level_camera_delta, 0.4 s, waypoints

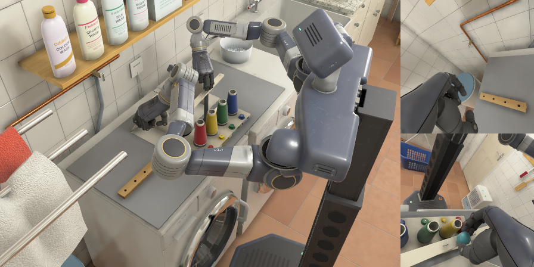R 27 996 1307, 0 100 0, 26 0 -96, 21, tips 14 29 124, 24 65 125, 6 65 125, -10 43 56, -22 42 50. L -162 929 984, 0 100 0, 99 0 16, 18, tips 17 -24 107, 17 -70 108, 6 -43 74, -10 -40 66, -21 -39 60. Base. Camera 1229, 0 70 72, 100 0 0

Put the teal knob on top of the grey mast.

R499497500500500501485t502510498i499495499m500495498r500500500l500500500 L500500501500501500501t500500500i500499499m500500499r500500499l500500500 B500500501
